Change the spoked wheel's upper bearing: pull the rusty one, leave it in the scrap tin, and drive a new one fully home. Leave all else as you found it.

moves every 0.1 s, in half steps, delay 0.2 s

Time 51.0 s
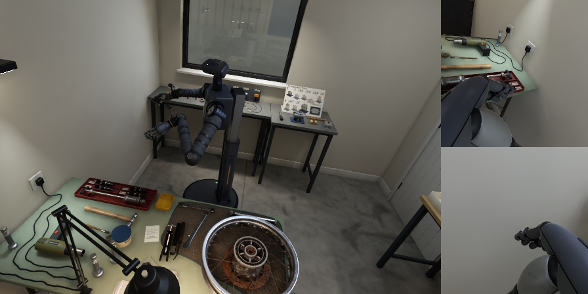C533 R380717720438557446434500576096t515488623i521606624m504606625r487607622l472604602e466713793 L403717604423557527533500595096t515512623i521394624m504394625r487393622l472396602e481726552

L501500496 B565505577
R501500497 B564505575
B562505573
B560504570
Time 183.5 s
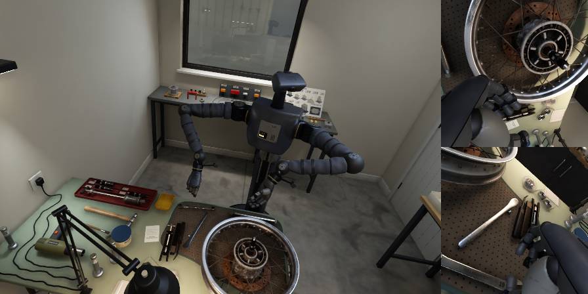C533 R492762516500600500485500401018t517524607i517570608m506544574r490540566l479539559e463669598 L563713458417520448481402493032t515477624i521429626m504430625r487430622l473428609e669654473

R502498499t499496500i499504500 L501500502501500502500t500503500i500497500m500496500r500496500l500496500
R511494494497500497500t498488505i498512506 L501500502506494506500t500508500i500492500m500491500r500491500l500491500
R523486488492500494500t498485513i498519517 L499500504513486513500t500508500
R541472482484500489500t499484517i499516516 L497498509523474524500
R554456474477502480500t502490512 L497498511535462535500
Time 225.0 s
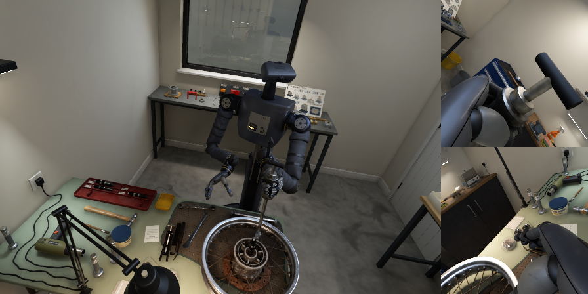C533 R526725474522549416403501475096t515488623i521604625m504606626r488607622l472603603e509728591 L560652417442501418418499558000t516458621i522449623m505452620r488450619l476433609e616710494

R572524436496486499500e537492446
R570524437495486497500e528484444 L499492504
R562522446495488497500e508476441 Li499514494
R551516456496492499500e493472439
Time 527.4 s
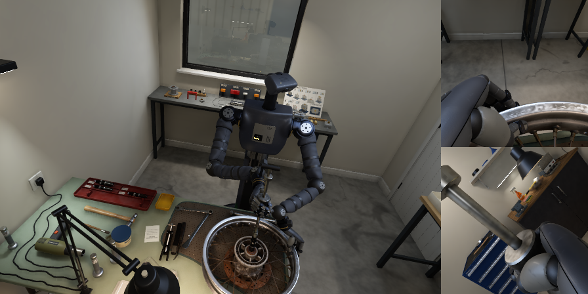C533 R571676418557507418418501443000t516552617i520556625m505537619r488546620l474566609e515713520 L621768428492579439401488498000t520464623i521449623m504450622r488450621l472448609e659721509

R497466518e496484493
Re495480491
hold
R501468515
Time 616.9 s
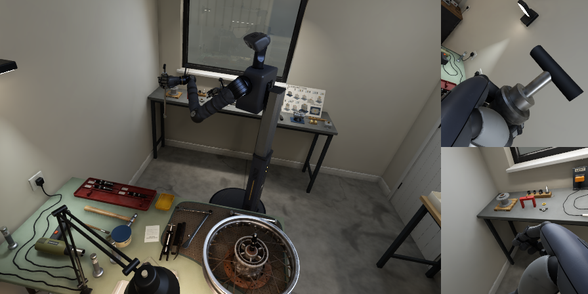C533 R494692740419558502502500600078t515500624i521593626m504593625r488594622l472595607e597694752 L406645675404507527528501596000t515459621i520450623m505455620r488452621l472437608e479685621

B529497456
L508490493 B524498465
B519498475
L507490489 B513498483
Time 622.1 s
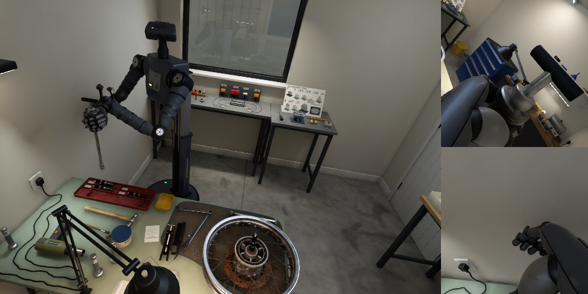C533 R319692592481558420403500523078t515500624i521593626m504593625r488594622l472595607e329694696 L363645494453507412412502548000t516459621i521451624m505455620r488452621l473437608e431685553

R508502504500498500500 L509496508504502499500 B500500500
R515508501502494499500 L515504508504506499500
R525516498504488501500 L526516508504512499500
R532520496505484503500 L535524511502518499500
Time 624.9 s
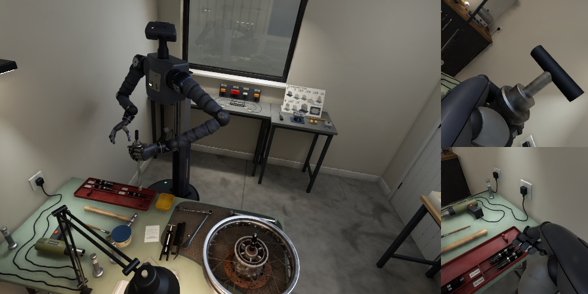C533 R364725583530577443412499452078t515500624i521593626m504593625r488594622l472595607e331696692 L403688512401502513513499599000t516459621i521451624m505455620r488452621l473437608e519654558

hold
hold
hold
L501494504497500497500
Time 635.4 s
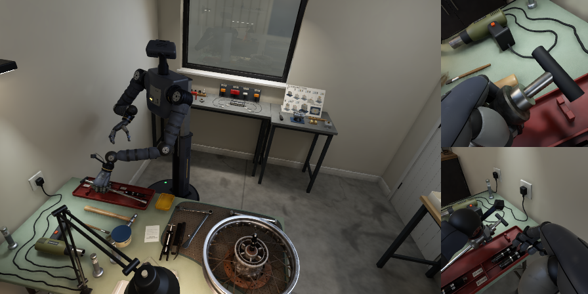C533 R363725582530577443412500452078t515500624i521593626m504593625r488594622l472595607e327719683 L344778521479597512515491598000t516459621i522450624m505456619r488452621l473437608e435722567

L495514504502500487500
L497508503501500489500
L499502503499500492500
L499496503500500494500
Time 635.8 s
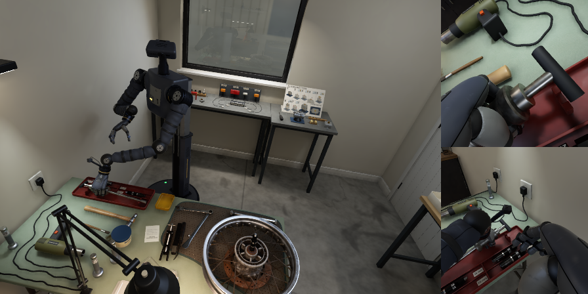C533 R363725582530577443412499452078t515500624i521593626m504593625r488594622l472595607e327719683 L343785522490598515515487598000t516459621i522450624m505456619r488452621l473437608e427719568

L501492502
hold
hold
hold
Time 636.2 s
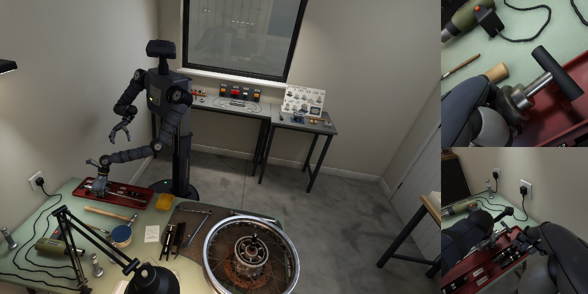C533 R363725582530577443412500452078t515500624i521593626m504593625r488594622l472595607e327719683 L343787522493599516515486598000t516459621i522450624m505456619r488452621l473437608e425718568

hold
L500490500498500494500
L502490499497500491500
L503488501498498488500
L503488503497498484500
L503488501496500482500
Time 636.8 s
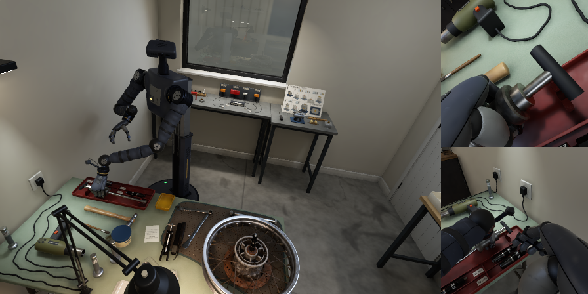C533 R363725583530577443412500452078t515500624i521593626m504593625r488594622l472595607e327719683 L344787522497599515515486598000t516459621i522450624m505456619r488452621l473437608e424717568

L503488501496500482500
L501488502496500482500t504467483i497519490r501506497l498505499
L499488504497500484500
L497488505498502488500
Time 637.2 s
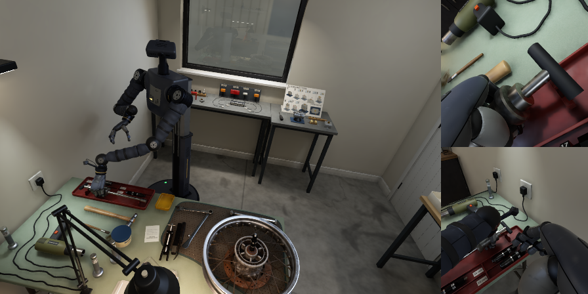C533 R363725582530577443412500452078t515500624i521593626m504593625r488594622l472595607e327719683 L344786522507599513513486598000t517459621i522450624m505456619r488452621l475436608e419715568

L492488509
L490488509499502496500e486488496
L490490509498502501500e493494492
L491490505499502504500e499498492
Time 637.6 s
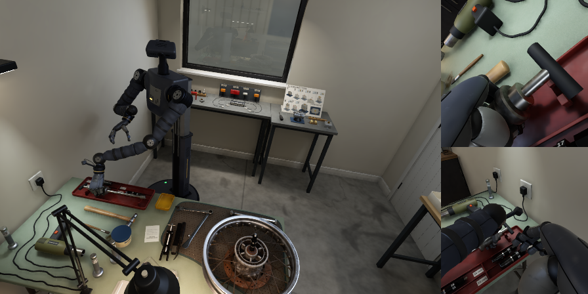C533 R363725582530577443412500452078t515500624i521593626m504593625r488594622l472595607e327719683 L343786523513598513513486598000t517459621i521451623m505456619r488455620l475437608e415712568

L493490504500502506500e507502496
L497490503501500508500e513506496
L499490503501500510500e518510496
L497492503502500512500e520512498
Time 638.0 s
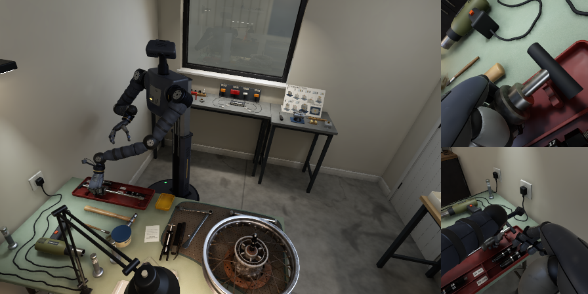C533 R363725582530576443412500452078t515500624i521593626m504593625r488594622l472595607e327719683 L341786524508599513515486598000t517459621i521451623m505456619r488455620l474437608e415712567

L497492503502500512500e520510498
L499490503501500510500r500501500l497503500e518508496
L499492503501500508500e512506498
Lr500499501l498503500e508506499
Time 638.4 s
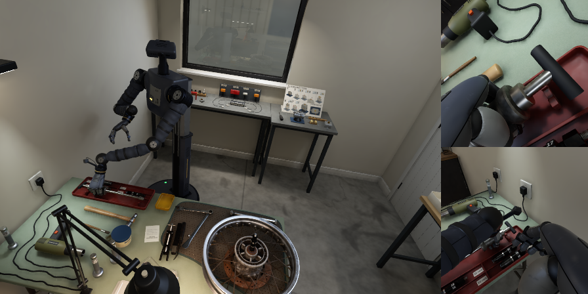C533 R363725583530577443412500452078t515500624i521593626m504593625r488594622l472595607e327719683 L341786525500599514517486598000t516459621i521450624m505456619r488456619l473438608e420715567

L500490500499498504500
L500490500499498503500r500498501l499504499
hold
hold
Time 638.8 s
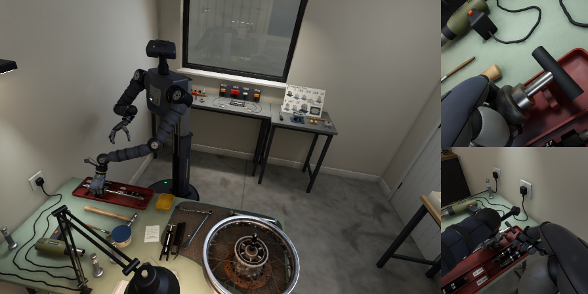C533 R363725583530577443412500452078t515500624i521593626m504593625r488594622l472595607e327719683 L340787525497599515517486598000t516459621i521450624m505456619r488456620l473438608e421716567

L499498503499500503500t503475488i498515493m500501500r500501500l499503500
Lt501491497i499505498l500501500
L501494502497500499500t500501500i500499500m500499500r500499500l500499500
L501488497t500502500i501498500m500498500r500497500l500498500
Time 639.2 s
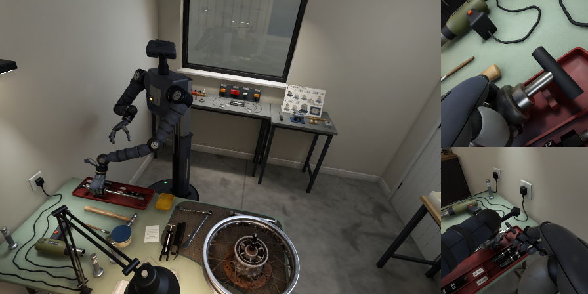C533 R363725583530577443412499452078t515500624i521593626m504593625r488594622l472595607e327719683 L340788525497599515517486597000t516459621i521449624m505456619r488455620l473438608e421716567

L499488498495500497500t500502500i501498500m500496500r500495500l499497500
L502488499494500496500t499502499i500498499m500495500r500495500l499496500
L500486500t499508501i500490500m500483504r499480502l500492501
L500488500497500497500t498505501i499493500m500485504r499481501l500495501
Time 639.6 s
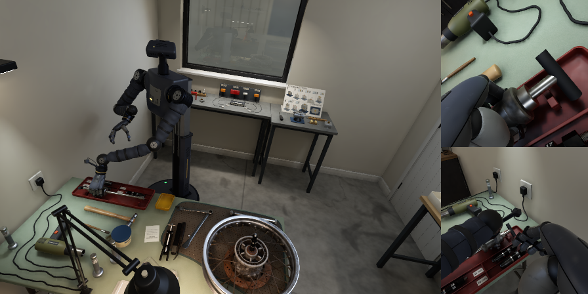C533 R363725583530577443412500452078t515500624i521593626m504593625r488594622l472595607e327719683 L340787524499599512517488598004t517467623i522442625m505453620r488450621l473435608e420715567

L502490499t498514501i499484499m499482502r500478499l500490501
Lt499513500i498486499m498482501r501489499l500495500
L506500500499500498500t500510500i499489499m498483500r500496500
Lt500500501i500499501m498485501
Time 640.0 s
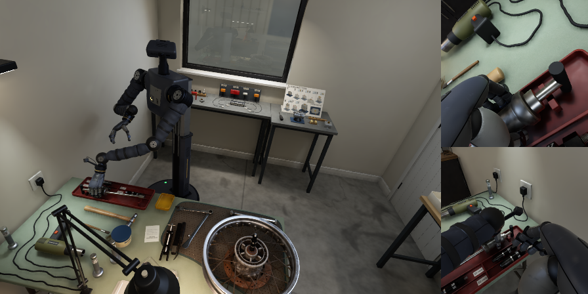C533 R364725583530576443412499452078t515500624i521593626m504593625r488594622l472595607e327719683 L340785524501599510517490598032t515478624i521429625m505433624r487427621l472426609e419715567

Lt500495500i500504501
L506506498t500495500m499492502r500501500
Li500503500m499494502
L505506496m500495502
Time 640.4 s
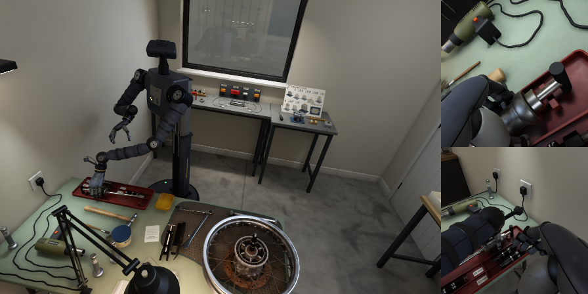C533 R364725583530576443412499452078t515500624i521593626m504593625r488594622l472595607e327719683 L340785524501600510517490598042t515481624i521425625m503423624r487426622l473424609e420715567

Lm500496502
Lm500496502
Lm500497502
hold
Lm500498501
Lm501498501
R497498499 Lt500505500i500495500m501493501r500495500l500495500
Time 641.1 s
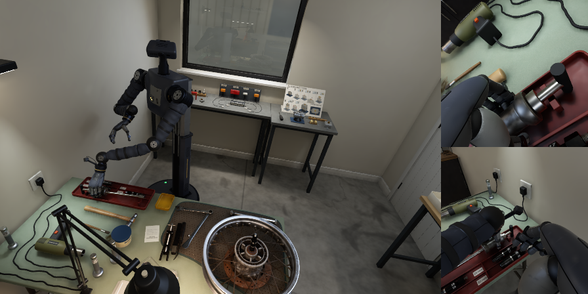C533 R364725583530576443412499452078t515500624i521593626m504593625r488594622l472595607e327719683 L340784524501600509517491598039t515480624i521427625m503424626r487426622l473424609e420715567

R490494501497506499500 Lm501492501
R476490504496512499500 Lm500491500
R454482509493522498500
R434474511489532497500 Lm500491500
R418468514487540498500e497496522 L504506499497500499500m500491501
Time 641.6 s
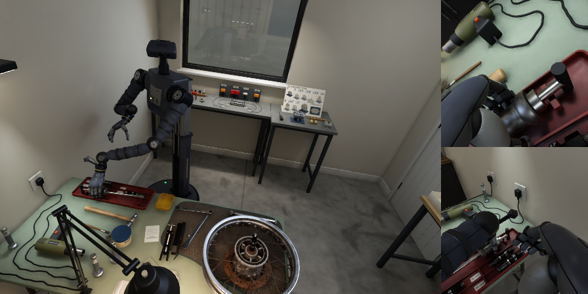C533 R360723584527575439409499458078t515500624i521593626m504593625r488594622l472595607e327719684 L340784524501600509517491598047t515485624i521422625m504423625r487422622l473419609e420715567

R408464516484544497500e495494516 L504506499492500501500
R404462515482548497500e499498509 L504504501486500503500
R406464514485548499500 L504502501480500502500
R418466513487542498500 L506500500472500503500m500495501
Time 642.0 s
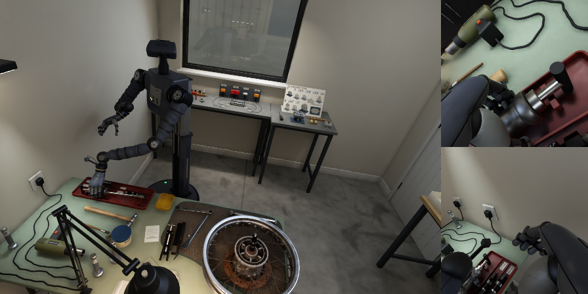C533 R340715587507567426401498488078t515500624i521593626m504593625r488594622l472595607e326718689 L340784524500600505517495598048t515485624i521422625m504421625r487422622l473419609e420715567

R430472511487536498500 L504498501466500505500
R450480508489526499500e497498492 L503496503466498507500m500500501
R470486506494516500500 L500496506466498507500m500505499
R484492503498508501500 L499494504470500506500m500506499
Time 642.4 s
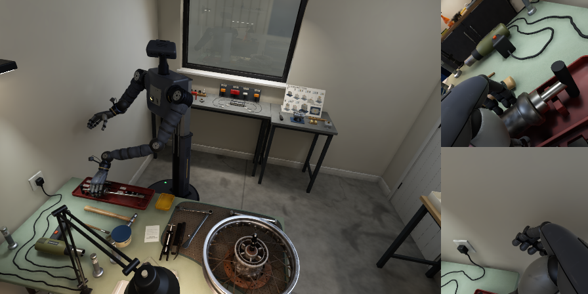C533 R322708589485559420402500518078t515500624i521593626m504593625r488594622l472595607e327719688 L341784523497598482517518597052t515485624i521422625m504415626r487422622l473419609e424718570

L501496504474502504500m500505499
L501498502482500502500
L501500502488500502500t500496500i500504500m500504500r500504500l500505500
Lt500495500i500505500m500505500r500505500l500506500
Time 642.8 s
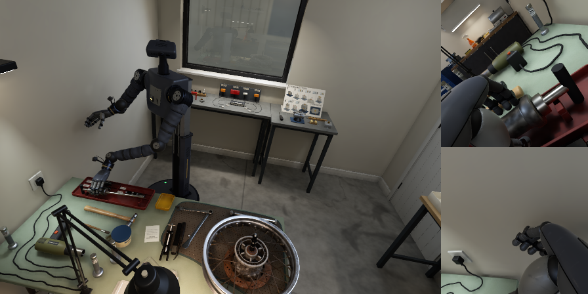C533 R319707590481557420403500523078t515500624i521593626m504593625r488594622l472595607e326718687 L341782523493592461516539591049t515485624i521422625m504421625r487422622l473419609e425720573

Lm500505500r500505500l500506500
Lt500496500i500504500m500505500r500505500l500504500
Lt500496500i500504500m500505500
Li500501500m500501500r500504500l500504500
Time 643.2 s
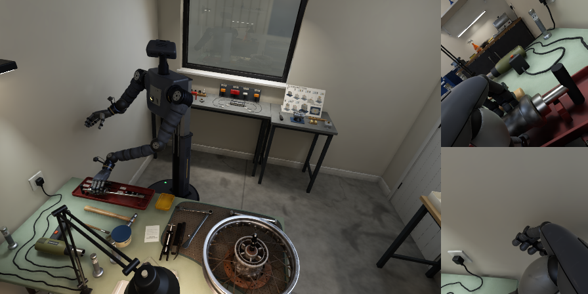C533 R319707590481557420403500523078t515500624i521593626m504593625r488594622l472595607e326718687 L341782523492590458515543589040t515481624i521427625m504426625r487427622l473425609e424721574

Lt501482496i500507498m500503498l500503500
Lt503471491i500513496m500505497
Lt503471491i500513497m500506498
Li500515497m500507499r500504500l500502500
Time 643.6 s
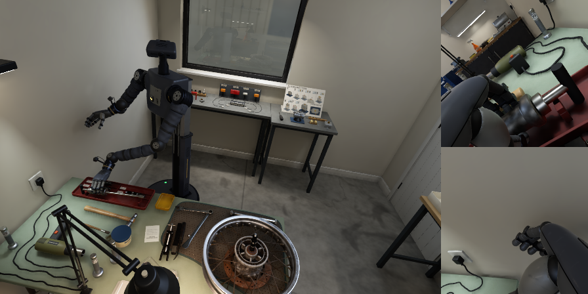C533 R319707590481557420403500523078t515500624i521593626m504593625r488594622l472595607e326718687 L341782524492591458515542589033t515478624i521430625m504430624r487431622l473429609e424721574

L499496498t502474492
L499496496504500499500t502477494i499514497m500506499r501505499
L499496496508498499500t501481495i499510498m500504499
L499494498515500499500t500486497i499507498m500502499l500501500
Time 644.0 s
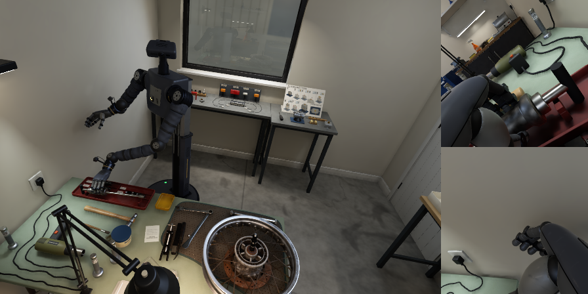C533 R319707590481557420403500523078t515500624i521593626m504593625r488594622l472595607e326718687 L341782523493591459516542589031t515477624i521430625m504431625r487432622l473429609e424721574

L499494498522500497500t500490498i500504499m500501500r500502499e504494482
L499494498530500494500t500492498i500503499m500499500
L500494500534500493500t500494499i500502500r500501500
L500496500534500495500r500501500
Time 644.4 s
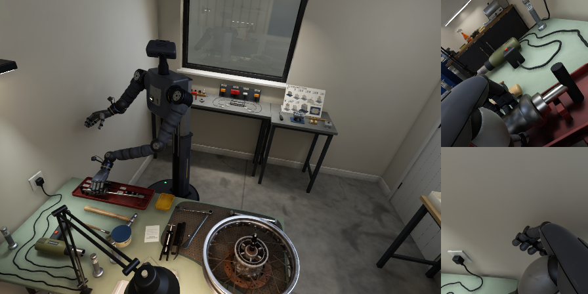C533 R319707590481557420403500523078t515500624i521593626m504593625r488594622l472595607e326718687 L341782523495596471516529594033t515479624i521430625m504431625r488432622l473430609e425720571

L500498500534500495500t500491498i500505499m500502499
L500502500535500492500t500487497i500508498m500503499r500502499
L501504497535500492500t500486497
L499504496536500494500t500484496i500509498m500504499r500503499
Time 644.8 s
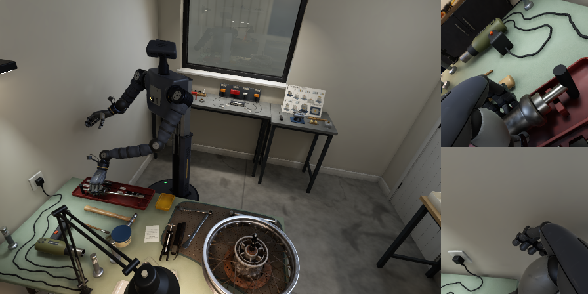C533 R319707590481557420403500523078t515500624i521593626m504593625r488594622l472595607e326718687 L341781524499600497517503599034t515479624i521429625m504430625r487432622l473430609e424718568

L499504496534500495500t500483496i500510498r500502499
L499504498530500496500m500505499
L500504500526500496500
L501504502520500496500
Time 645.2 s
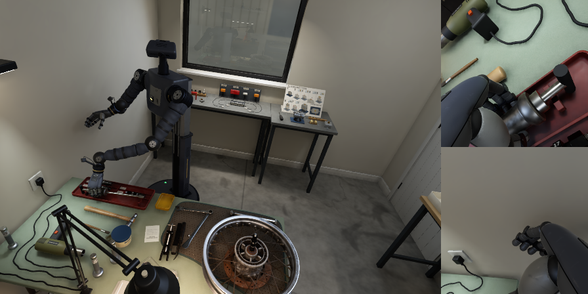C533 R319707590481557420403500523078t515500624i521593626m504593625r488594622l472595607e326718687 L341782523504597523517477596032t515477624i521429625m504430624r487431621l473430609e418713565

L501502502512500498500t500487497l499501500
Lt500488498i500508499m501503500r501502500
Lt500490498i500507499
Lt499491498
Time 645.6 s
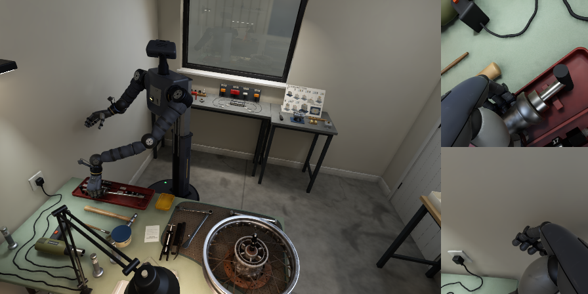C533 R319707590481557420403500523078t515500624i521593626m504593625r488594622l472595607e326718687 L341783523506594534516466592032t515476624i521429625m504430625r487431621l473430609e414708563

Lt499493498i499506498m500503499r500501500
Lt499495499i499505499m500502499
Lt499497499i500504499
R499500498 Lt499495499i500505499l500501500
Lt499493499i500506499
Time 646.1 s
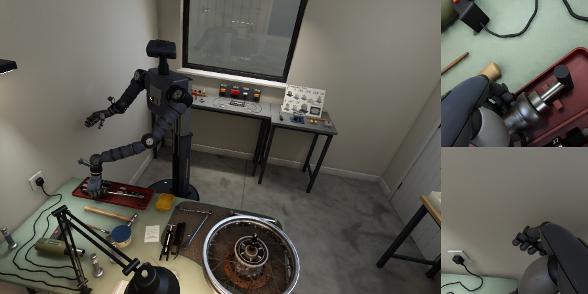C533 R319707590481557420403500523078t515500624i521593626m504593625r488594622l472595607e326718687 L341783523505594534516466593033t515477624i521429625m504430625r488431622l473431609e414708563

Lt500489498i500507499m501503500r500502500
Lt500487498
L502500499502500499500i500507499
Lt500489498i500505499r500502499
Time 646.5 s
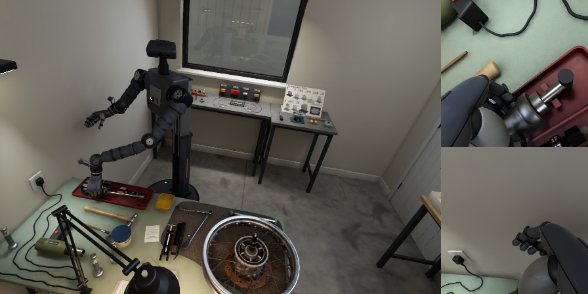C533 R319707590481557420403500523078t515500624i521593626m504593625r488594622l472595607e326718687 L341783524506594534516465592032t515478624i521431625m504431625r488432622l473431609e414708563

Lt500495499i500503499m500501499r500501500
Lt500501500i500501500m499500500r500499500
Lt500502500i500499500m500498500r500498500l500498500
Lt500502500i500497500m500497500r500497500l500497500
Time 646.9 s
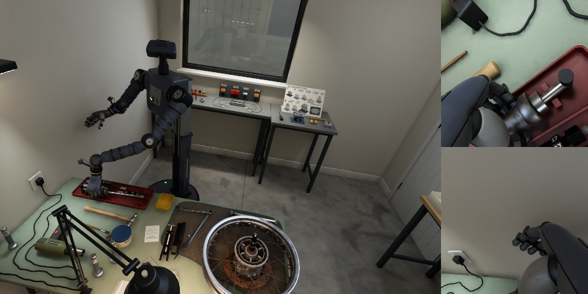C533 R319707590481557420403500523078t515500624i521593626m504593625r488594622l472595607e326718687 L341783524506594535516465592033t515479625i521430625m505431625r488432622l473431609e413708563

Lt500503500i500496500m500495500r500496500l500495500
L499500498t500505500i500494500m500491500r500492500l500491500
Lt500503500m500490501
Lm500489501l499494500
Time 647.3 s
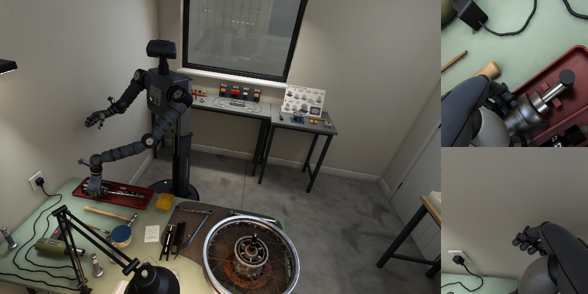C533 R319707590481557420403500523078t515500624i521593626m504593625r488594622l472595607e326718687 L341783524506594535516465592038t515482625i521427625m504430624r488428622l473427609e413708563

R499502498 Lm499489502l499498500
Lm499491501
L502506499498500501500m499492501
L502506499494500500500
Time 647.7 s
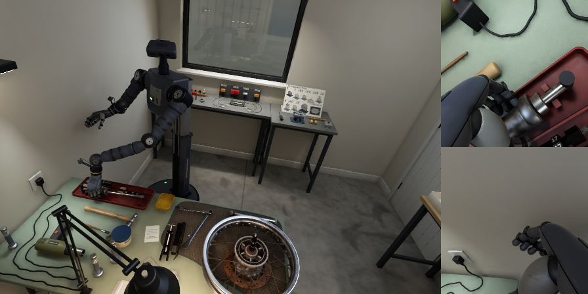C533 R319707590481557420403500523078t515500624i521593626m504593625r488594622l472595607e326718687 L341782524506594535516465592045t515484625i521423625m504424625r487422622l473420609e413708563

L504504501488500502500
L504502501480500502500m500492502
L503502503470498506500
L501500504463498508500
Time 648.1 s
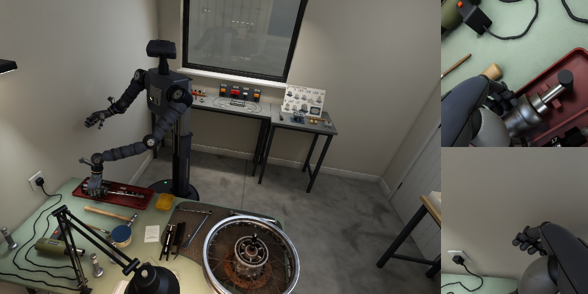C533 R319707590481557420403500523078t515500624i521593626m504593625r488594622l472595607e326718687 L341783524505596527517472595047t515484625i521423625m504421625r487422622l472420609e415710564

L502500506460500507500m500497501
L502498506458500506500m500499500e523520513
L501500508458500508500m500505499
L501500508458500508500m500506499
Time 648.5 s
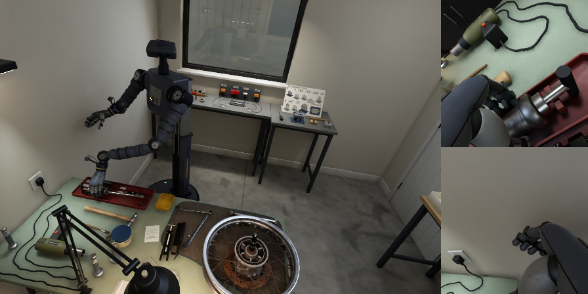C533 R319707590481557420403500523078t515500624i521593626m504593625r488594622l472595607e326718687 L341782524500600499516501599050t515484625i521423625m504416627r487422622l472420609e422716567

L501500508460500507500
L500500506466500507500
L501502504474500504500m500501500
L501500502484500501500
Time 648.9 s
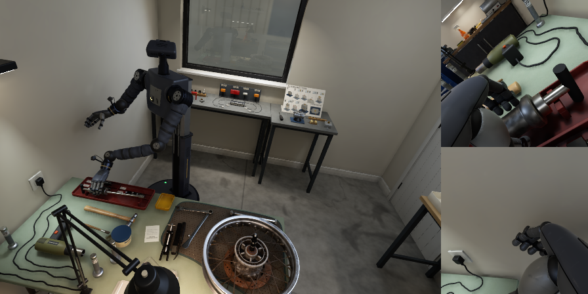C533 R319707590481557420403500523078t515500624i521593626m504593625r488594622l472595607e326718687 L341782524495596472516529594047t515484625i521423625m504421626r487422622l472420609e425720571

L498500501492500501500t500491500i500508500m500509500r500509500l500508500
L498500501496500501500t500488500i500512500m500513500r500512500l500512500
Lt500488500i500511500r500512500l500511500
Lt501495499i500500499m500499499r500502500l500502500
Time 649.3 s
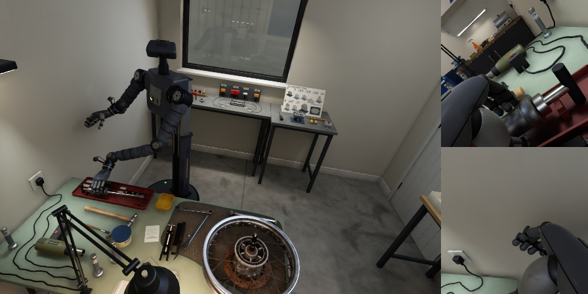C533 R319707590481557420403500523078t515500624i521593626m504593625r488594622l472595607e326718687 L341782524493591458515542589039t515481625i521427625m504427626r487426622l472424609e424721573

Lt503476493i499508497m501500498
L502500499t505459483i499517494m501505496l500499500
Lt506454478i499522492m501510496r500503499l500503500
Li499524492m500511496r501508498
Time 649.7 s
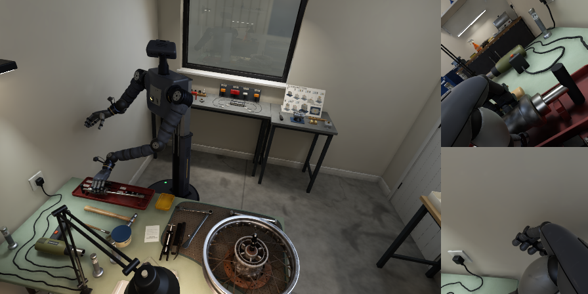C533 R319707590481557420403500523078t515500624i521593626m504593625r488594622l472595607e326718687 L341782524493591458515542589032t515477625i521430625m504430625r487431622l473429609e424721574

L499494498502500499500t506453477i499528490m500515495r501509497
L499494496506500500500l500504499
L499494496511500501500t505454477l500504499
L501494496518498498500t505456479i501524492m501511496r500506498l499503500
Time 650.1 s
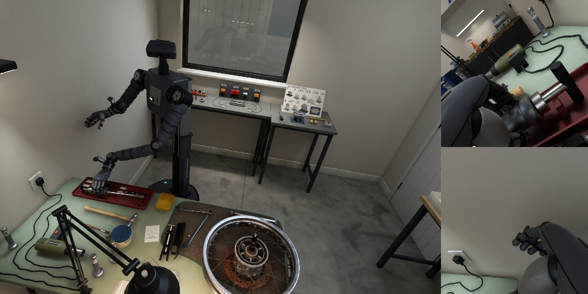C533 R319707590481557420403500523078t515500624i521593626m504593625r488594622l472595607e326718687 L341783524493591459516541590030t515476624i520430625m504431624r488432622l473429609e424721574

L501494496526498496500t504459482i501522493m501510497r500505499
L501494497530498494500t504461484i501520494
L499494498534500495500t503463485m500509497
L498496501536500494500t502465486i499519494m500509497
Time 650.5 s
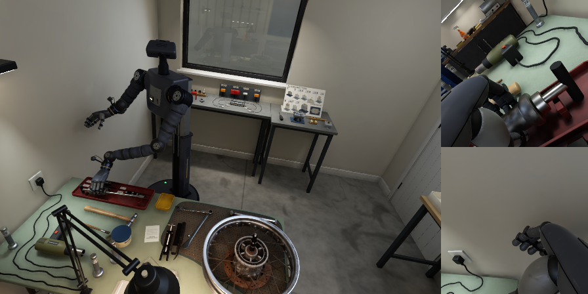C533 R319707589481557420403500523078t515500624i521593626m504593625r488594622l472595607e326718687 L341782523496597474516526595030t515476624i521431625m504432625r487432621l473431609e425720571

L498498501536500494500t502466487
L497500499536500494500t501467488i499518495
L499502498534500493500t502468489
L500504500534500493500l498503500
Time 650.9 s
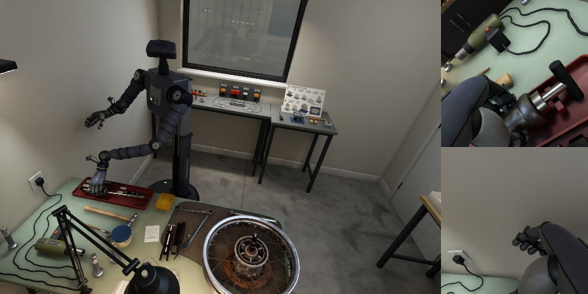C533 R319707589481557420403500523078t515500624i521593626m504593625r488594622l472595607e326718687 L341782523500600501517499599030t515476624i520430625m504431625r487432622l473431609e423717568

L501504497532498494500
L501504497528498495500t502466488
L499504498522500495500t502464486i500519494r501506498l498503500
L500502500516500497500t502463486i500520494
